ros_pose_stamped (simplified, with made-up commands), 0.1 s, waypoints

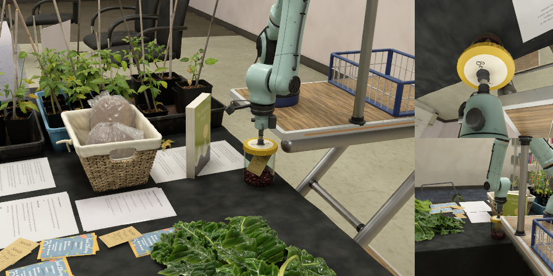R 433 229 121, 1 6 -100, -21 -97 -6, 40. Camera 997 1488 705, -28 -88 -38, -95 30 1
pose: {position: {x: 0.4332, y: 0.2287, z: 0.1207}, orientation: {x: -0.994, y: 0.108, z: -0.004, w: 0.031}}
gripper: {position: 0.0400}

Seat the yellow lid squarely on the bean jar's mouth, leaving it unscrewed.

pose: {position: {x: 0.4330, y: 0.2278, z: 0.1203}, orientation: {x: -0.993, y: 0.109, z: -0.007, w: 0.038}}
